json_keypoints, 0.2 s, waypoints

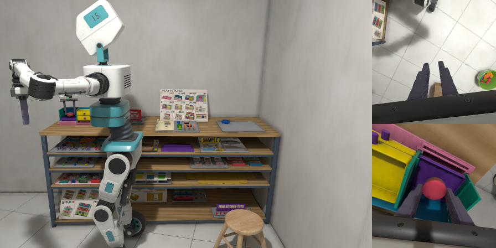R 536 -549 82, 12 -28 -95, 92 40 0, 54. L 350 331 240, 0 0 -100, -48 88 0, 22. Base. Camera -413 1536 565, 0 -97 -26, -100 -1 2
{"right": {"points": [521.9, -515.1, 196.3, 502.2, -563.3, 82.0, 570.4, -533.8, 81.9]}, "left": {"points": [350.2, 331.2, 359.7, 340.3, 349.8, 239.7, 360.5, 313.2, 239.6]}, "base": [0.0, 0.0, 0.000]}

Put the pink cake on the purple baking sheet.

{"right": {"points": [521.8, -515.1, 194.3, 506.8, -561.3, 79.9, 565.7, -535.8, 79.9]}, "left": {"points": [350.1, 331.3, 359.6, 340.1, 350.0, 239.7, 360.3, 313.3, 239.6]}}
